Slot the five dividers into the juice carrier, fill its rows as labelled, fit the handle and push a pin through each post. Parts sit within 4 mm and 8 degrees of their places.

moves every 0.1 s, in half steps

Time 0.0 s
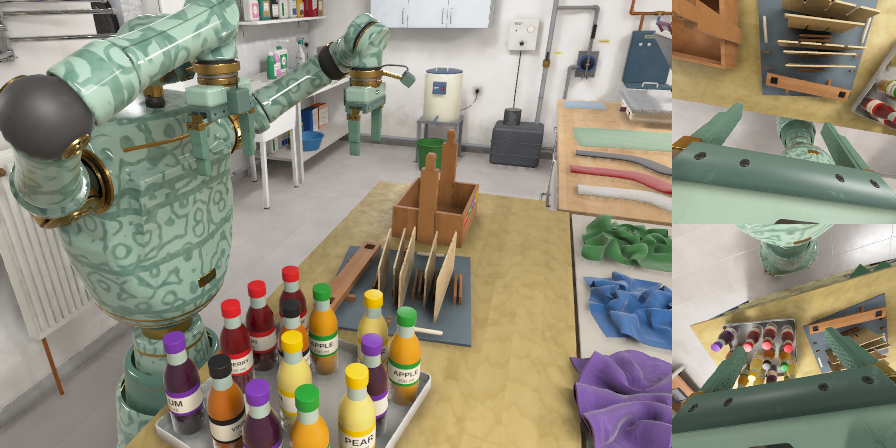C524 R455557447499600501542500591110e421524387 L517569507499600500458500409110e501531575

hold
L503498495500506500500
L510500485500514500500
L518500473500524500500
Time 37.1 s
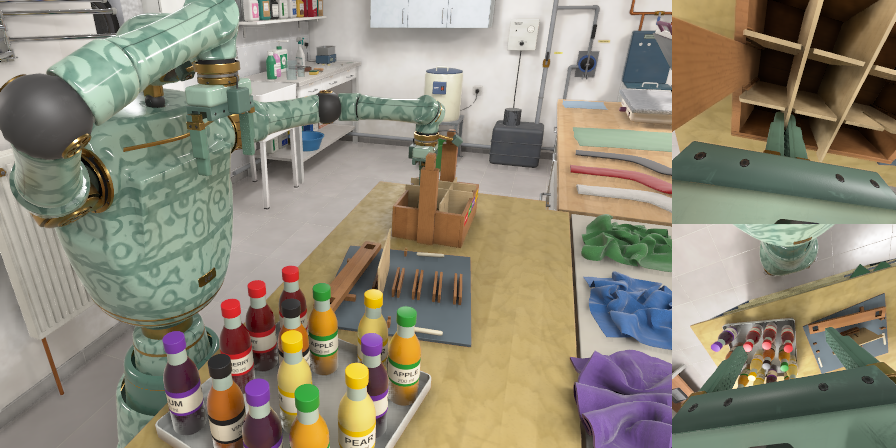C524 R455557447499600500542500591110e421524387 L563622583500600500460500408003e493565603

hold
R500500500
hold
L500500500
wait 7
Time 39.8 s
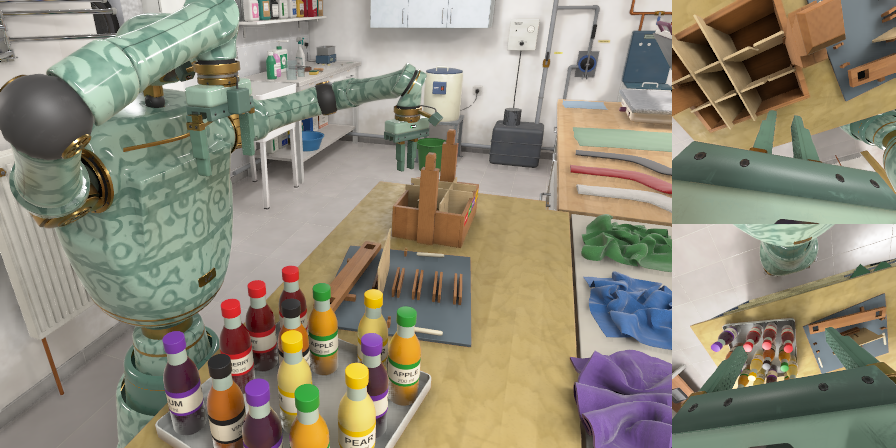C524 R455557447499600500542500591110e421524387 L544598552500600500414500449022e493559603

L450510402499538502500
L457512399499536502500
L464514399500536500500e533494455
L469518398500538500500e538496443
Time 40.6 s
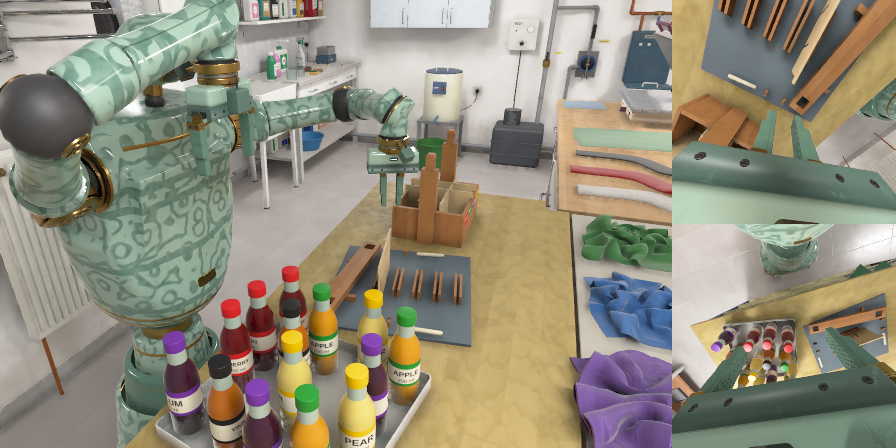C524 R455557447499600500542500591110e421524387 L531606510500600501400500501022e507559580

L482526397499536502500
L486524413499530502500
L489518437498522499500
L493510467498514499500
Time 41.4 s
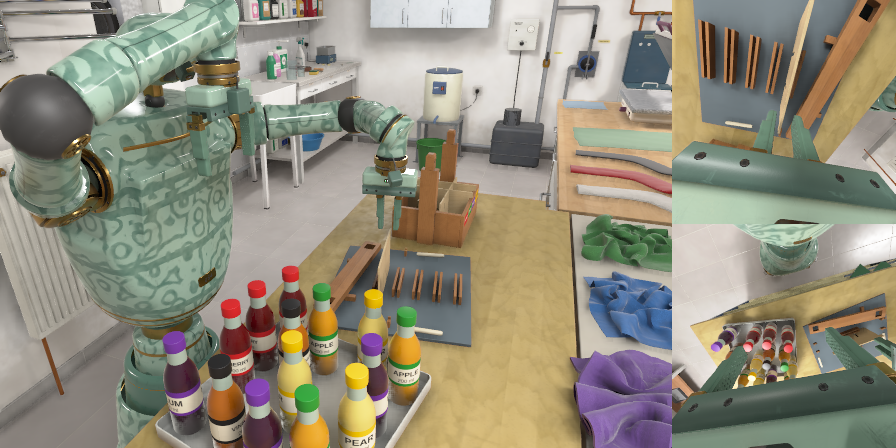C524 R455557447499600501542500591110e421524387 L528611494499600500403499522022e512563563

L500518500
L500534500
L499546502
L499544502
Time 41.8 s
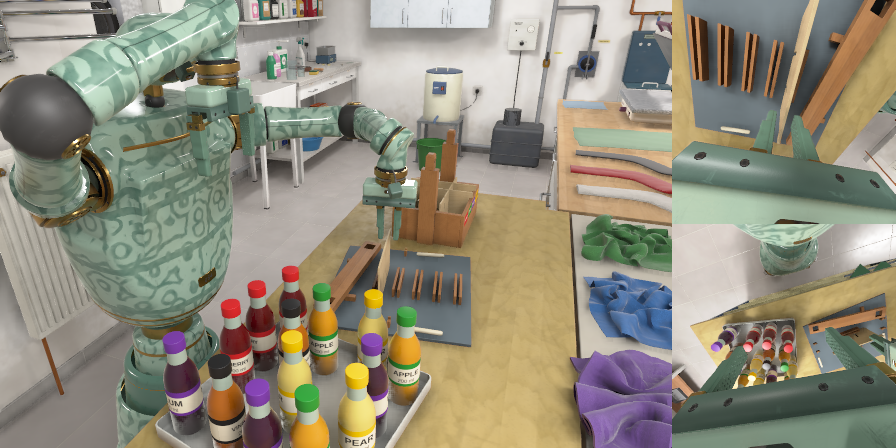C524 R455557447499600501542500591110e421524387 L528618494499600501403499522022e512566564

L497534501
L498520499
hold
L500502500
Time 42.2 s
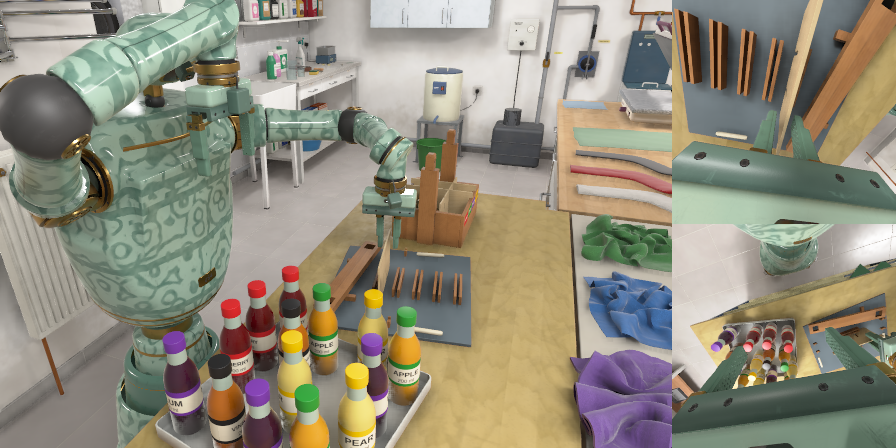C524 R455557447499600501542500591110e421524387 L528622494499600500403499522022e512569564

hold
L499500502500500500478
hold
hold
hold
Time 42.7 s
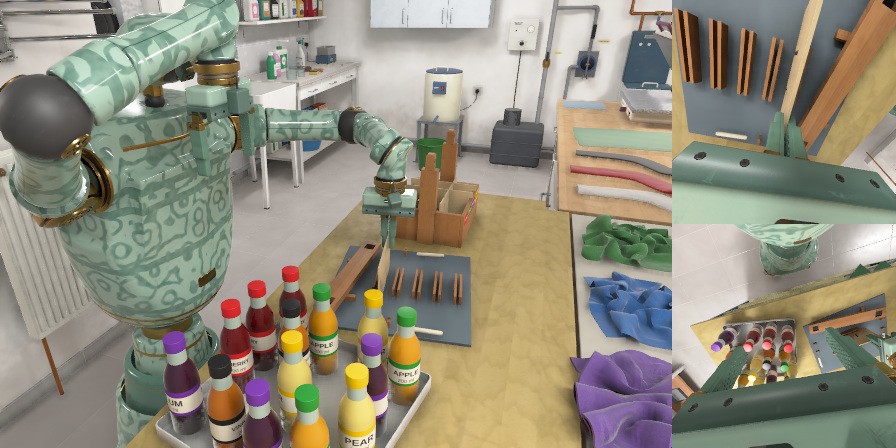C524 R455557447499600501542500591110e421524387 L528622494499600500403499522003e512570564

hold
hold
R492506483500508500500 L498476499
R482514462500518500500 L500450500
R472524438500528500500 L500422500498494499500
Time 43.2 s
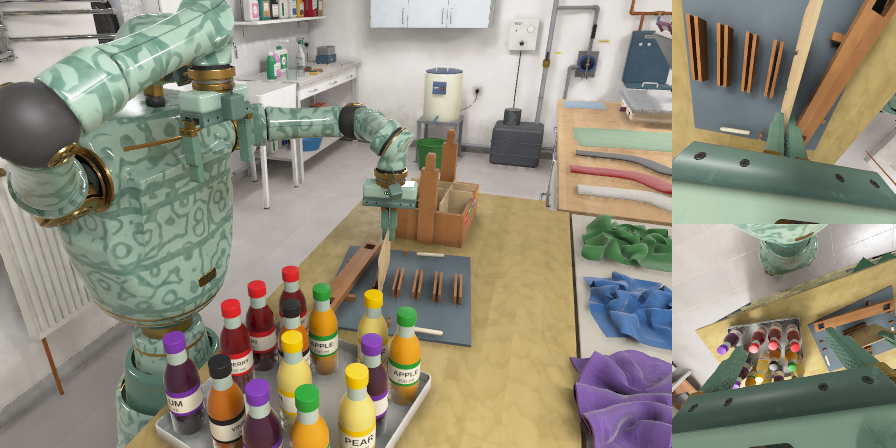C524 R453559442499600501549500587110e419526384 L529616494499600500402499522003e512567564

R464530423500534500500 L504406505500486500500
R463532418500538500500 L525412517500476500500
R463534415500540500500 L550432526500468500500
R464534416499540502500 L573456539500466500500
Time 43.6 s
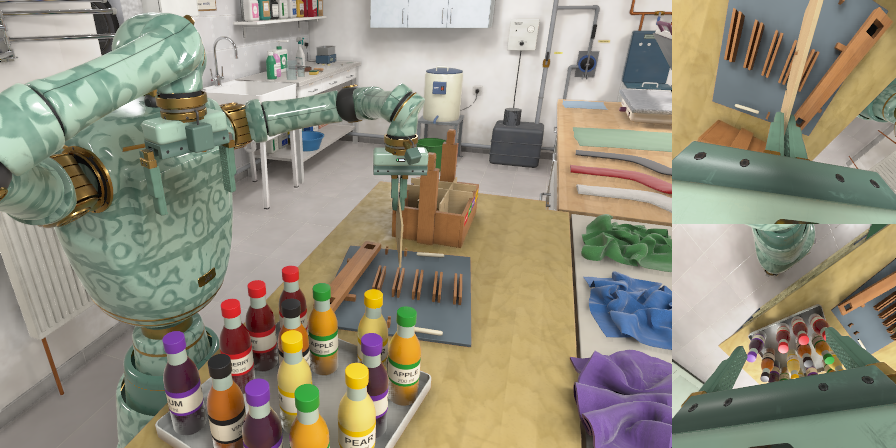C524 R446567425500600501571499570110e404534373 L536600497499600500400499504003e511556565

R464534416497538501500 L587470546500466500500
R463532415497538501500 L594476550501466498500
R463532415498540499500 L594478550501464498500
R463532415500540500500 L592480549501466498500
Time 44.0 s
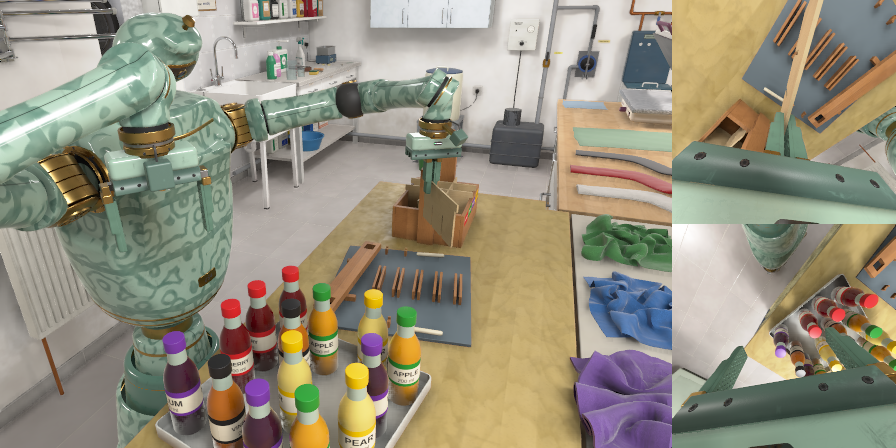C524 R439574407500600501588500548110e386543367 L555595508499600500402499479003e511553564

R463534415499538502500 L592480549501466498500
R463532415497538501500 L590480553501464498500
R460532416497540501500 L580480556501464498500
R458532419498540499500 L558482560501464498500
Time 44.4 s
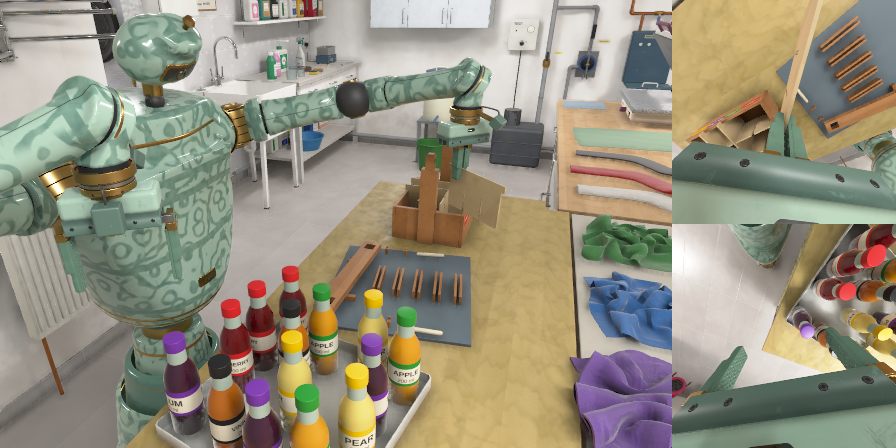C524 R431581390500600501598500521110e370552366 L572590519498600500411498455003e512551555

R456532422500540500500 L536484565501462498500
R452528427499540502500 L511488570501462498500
R450528431497538501500 L486492575501462498500
R447528436497538501500 L460494579501464498500
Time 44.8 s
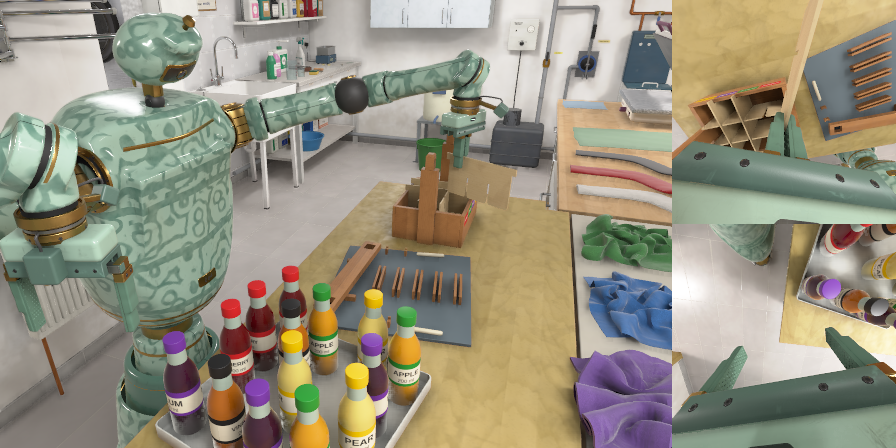C524 R421587375500600501600500494110e357562368 L573588533500600500426500432003e511550562

R443528438497540501500 L440496580500464500500
R441526441497540501500 L426498578499466502500
R437526443499538502500 L423500576499466502500
R430526446499538502500 L426506571499466502500
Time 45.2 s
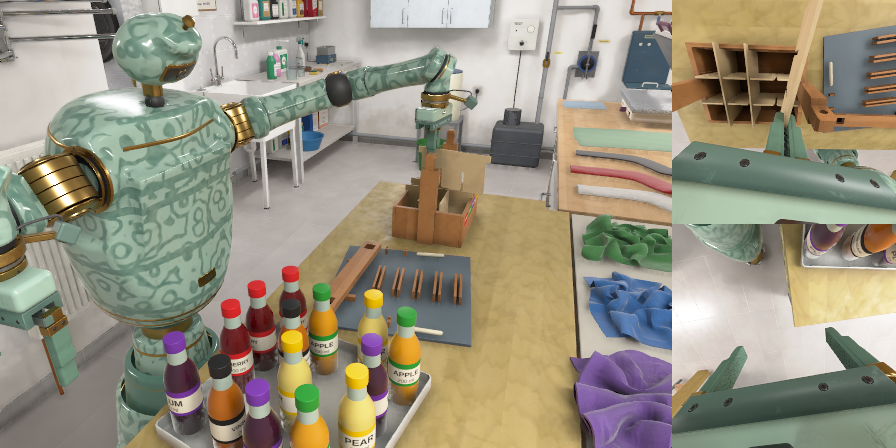C524 R409593363500600501594500466110e346570373 L559588549501600500446500416003e503550587

R425526447497540501500 L436516563499466502500
R421524452497540501500 L458526542501474503500
R417524455499540502500 L479532520501484503500
R415524458500538500500 L495524504
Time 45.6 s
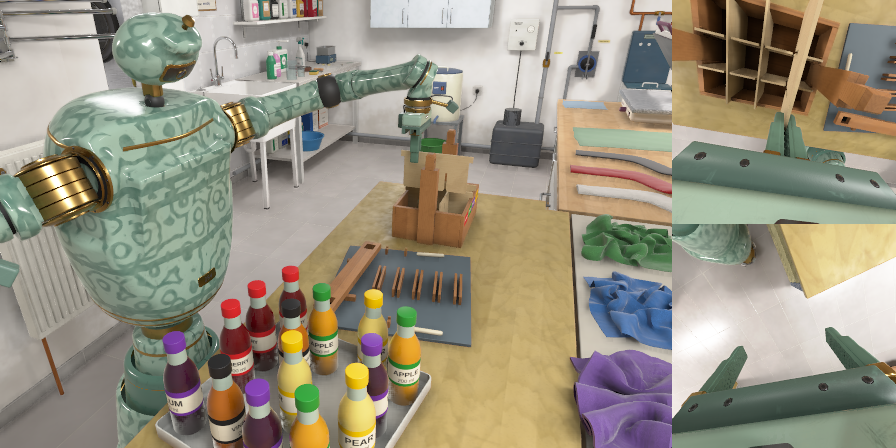C524 R392599353500600500580500441110e335574381 L551594556499600500460500408003e495553599

R410522462500538500500e431448560 L500510500500498500500e501504503
R405520470499538502500e430432566
R401518475497542501500
R397520477498542499500
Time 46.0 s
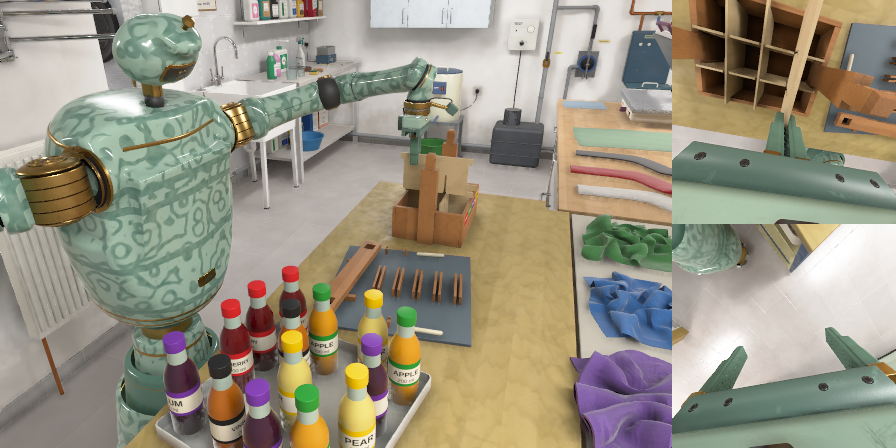C524 R375603348500600500563500423110e323567393 L551595557499600500460500408003e495554599

R398520480500538500500
R394520482499538502500e469508547 L498498499
R395518485499538502500e476512539
R396518483500538500500e481512536
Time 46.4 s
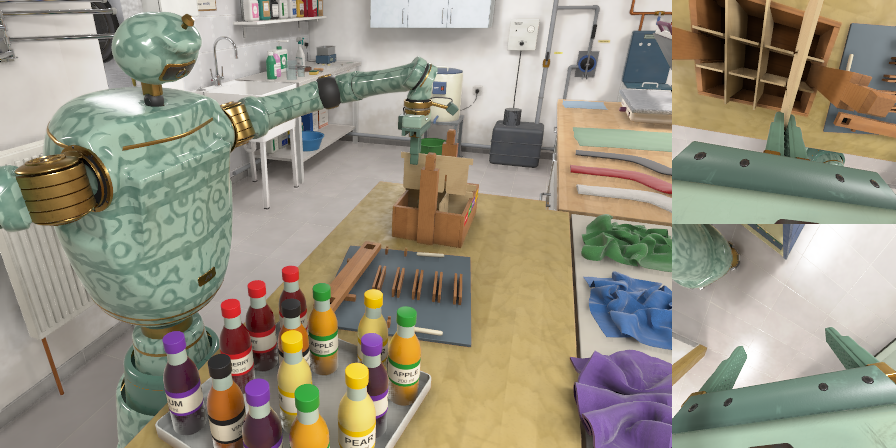C524 R351607343500600500536500407110e316569403 L551594556499600500460500408003e495554599

R400518484500536500500e486508529
R420514487499530502500e491504518
R444510494499522502500e493500514
R471506497e497504508
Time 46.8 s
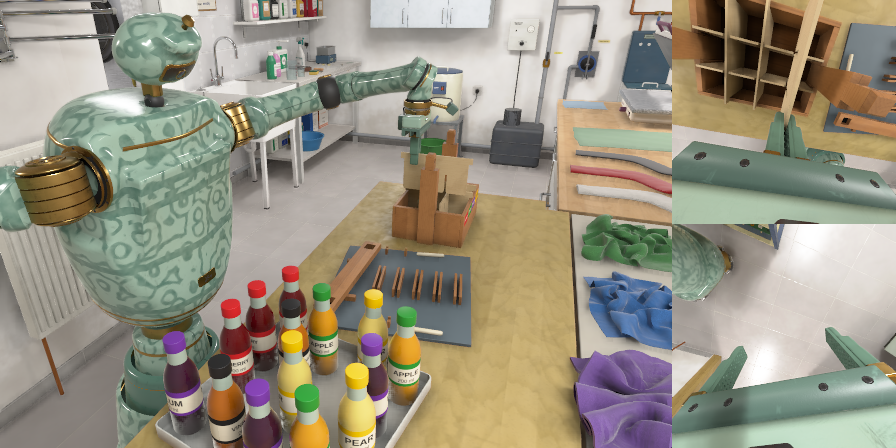C524 R336610341501600500517500401110e314570408 L551594556499600500460500408003e495554599

hold
R501498498
hold
hold
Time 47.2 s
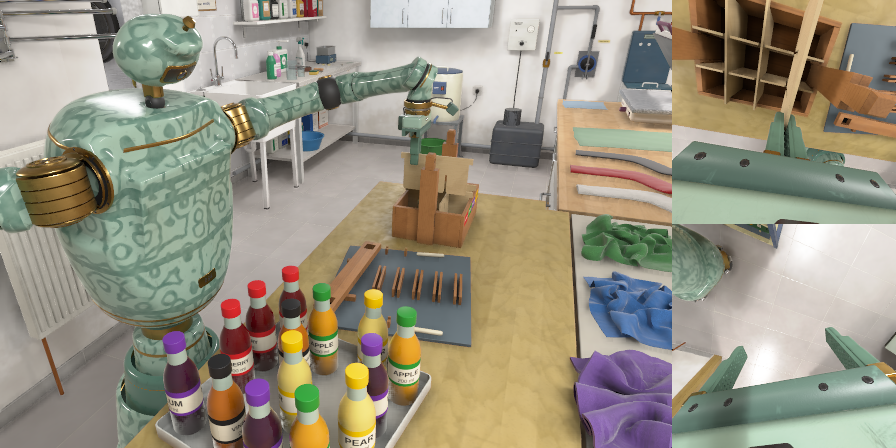C524 R336610341500600500517500401110e314570408 L551594556499600500460500408003e495555599

hold
L500510500
L500522500
L499528502
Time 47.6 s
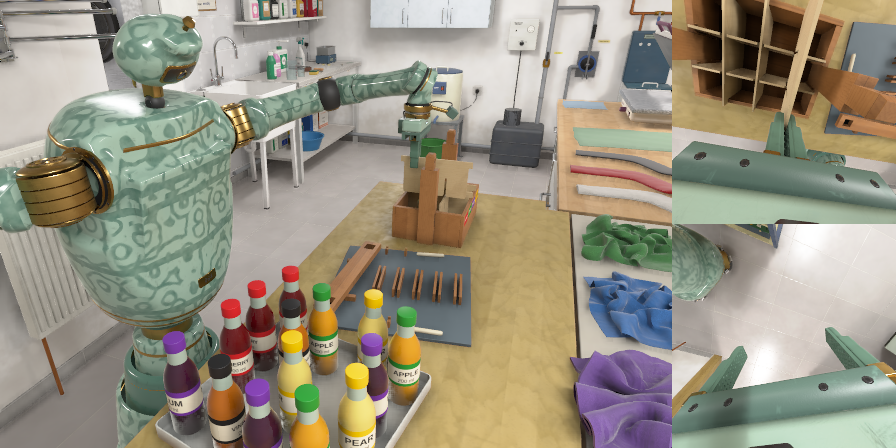C524 R336610341500600500517500402110e314570408 L551597556499600500460500408003e495555600

L500530500
L498542499
L498556499
L500566500
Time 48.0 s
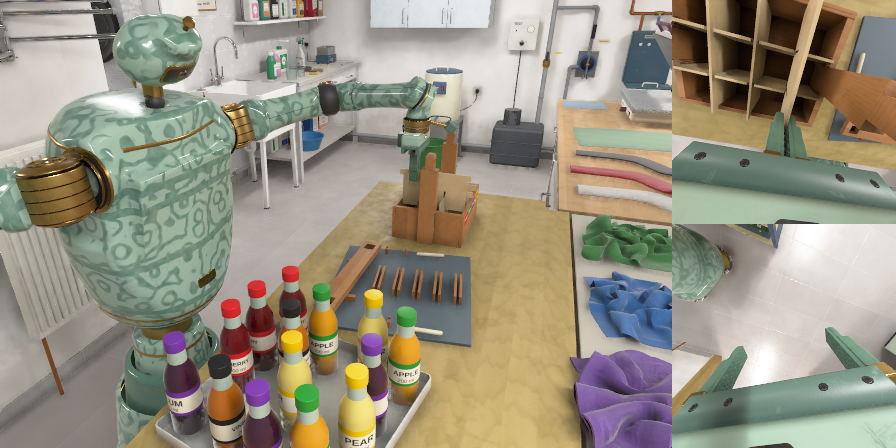C524 R336610340500600500517500402110e314570408 L551607556499600500460500408003e495559601

L500568500e496518507
L499562502e497514505
L499552502e498512503
L500538500
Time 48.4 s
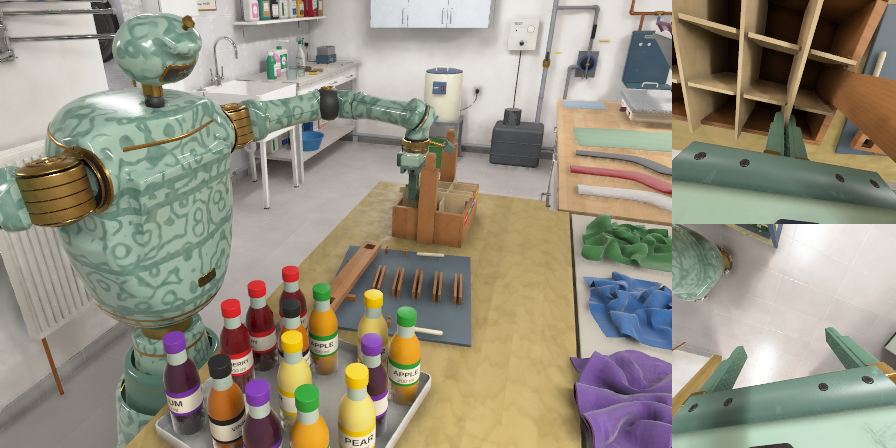C524 R336610341500600500517500402110e313570408 L551620556499600500460500408003e495562601

L500524500
L500510500
hold
hold
hold
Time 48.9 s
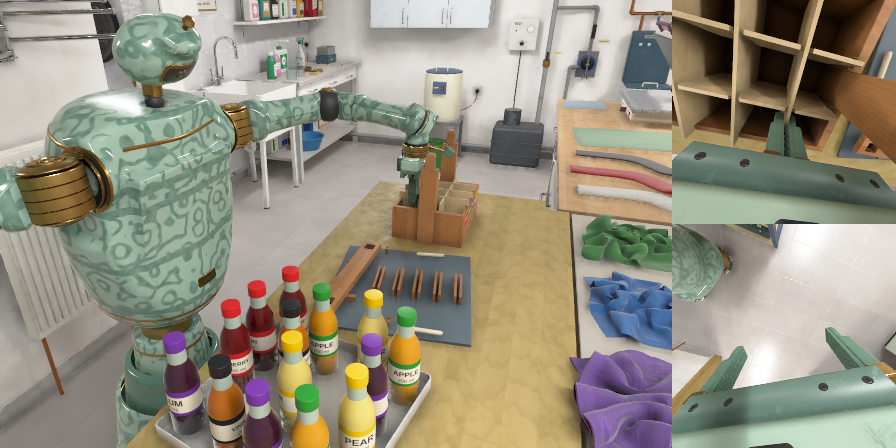C524 R336610340500600500517500402110e313570408 L551622556499600500460500408003e495563601

L499502502500500500513
hold
hold
hold
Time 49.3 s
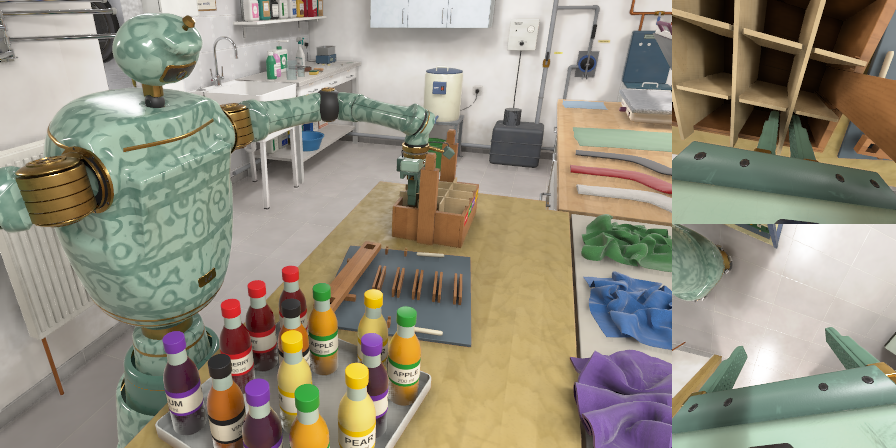C524 R336610341500600500517500402110e313570408 L551622556499600500460500408016e495563601

R500500500500504500480 L498486499
R500500500500512500500 L498462499
R500500500500520500500 L492438509
R497500501500526500500 L478420526
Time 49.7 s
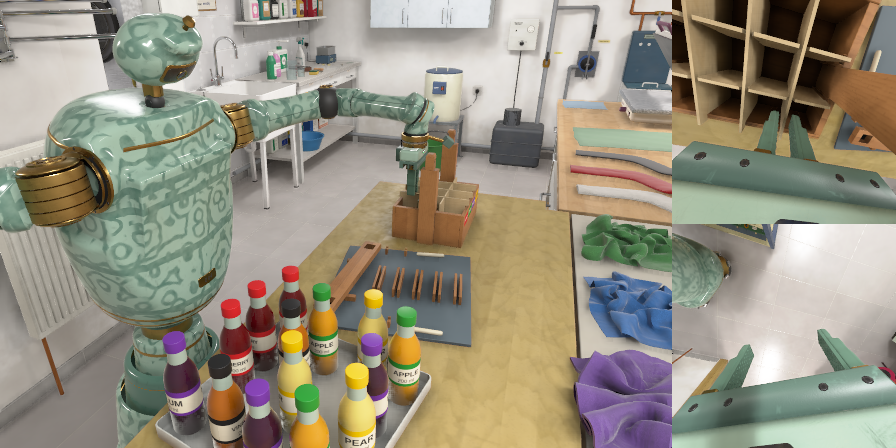C524 R336610340500600500507500400090e314570408 L550613557500600500460500408016e494561602

R499498502500528500500 L461424548
R499498502500532500500e499494502 L443446568
R500498500500534500500 L441472571
R500500500500534500500 L451490559
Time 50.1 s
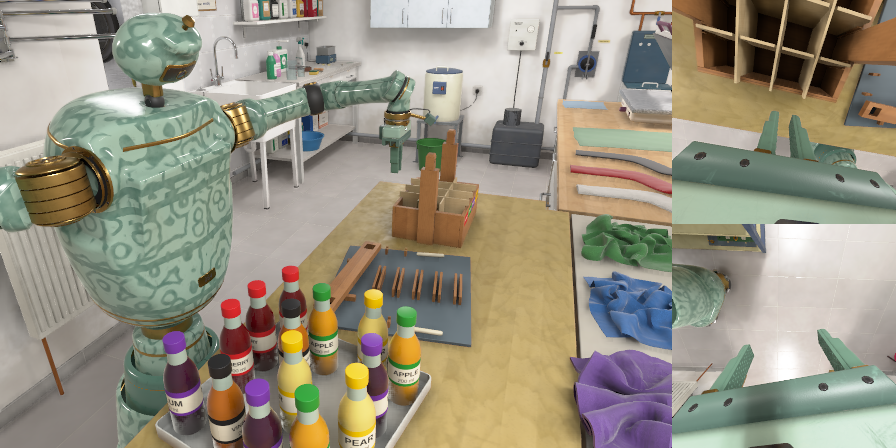C524 R336610341500600500484500401090e314570408 L539603570500600500460500408016e484561612

R500500500500532500500 L469498535
R500500500500528500500e499494502 L487500516
R500500500500524500500
R500500500500520500500
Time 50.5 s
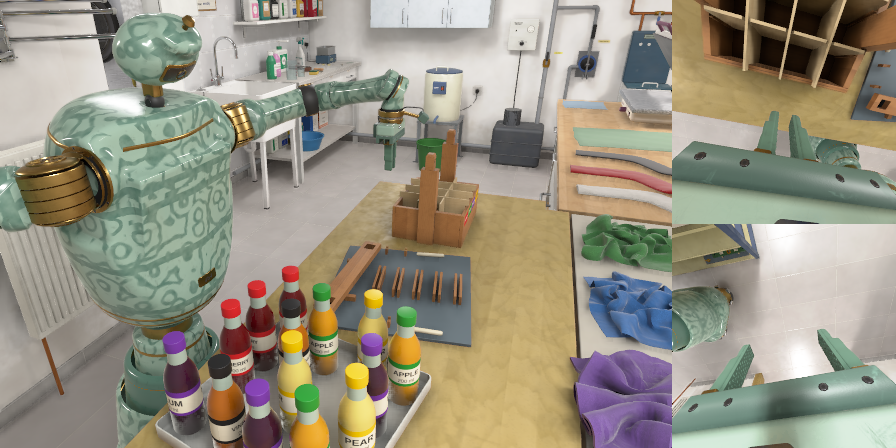C524 R336610341500600500465500406090e314569408 L537603573500600500460500408016e480562615

R500500500500514500500
L498500499
hold
hold
hold
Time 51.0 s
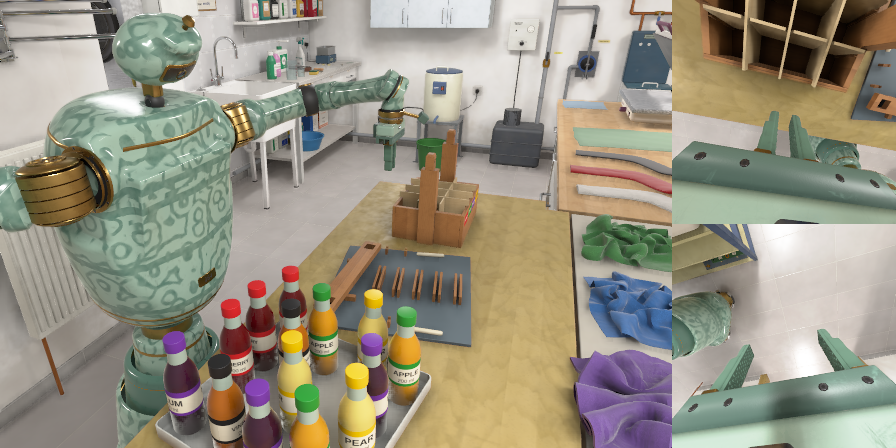C524 R336610341500600501461500408090e314570408 L537603573499600500460500408016e480562615

R500496500e498486503 L499494502
R497486501498500499500e493448507 L499484502e498490499
R497472501e489412509 L499470502e498476499
R496458502e490390508 L497458501e498464499
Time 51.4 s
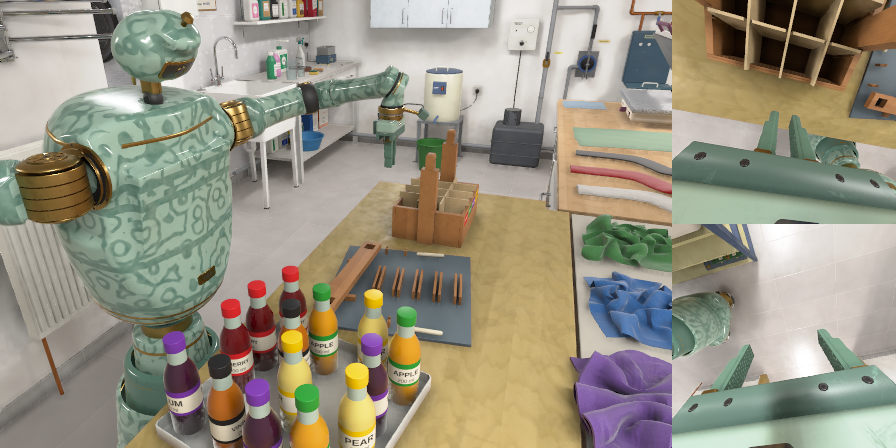C524 R336607340500600500461500408090e312560409 L537600573499600500460500408016e480560615

R499448502e495384504 L497448501e498458499
R500442500e501386503 L500442500e499458497
R500450500e500410500 L502452501e499460497
R499454502e500420500 L500456500e498460499
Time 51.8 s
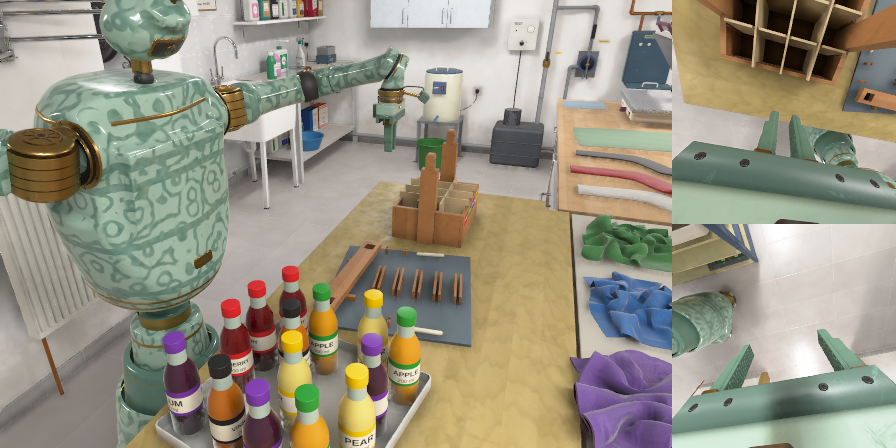C524 R336597341500600500461500408090e312538409 L536590573500600500460500408016e480551614

R500456500e500426500 L497456501e497460498
R498456499e501426498 L498456499e498460499
R500456500e504426498 L501458498e498460499
R500458500e504428498 L502460501e498462499
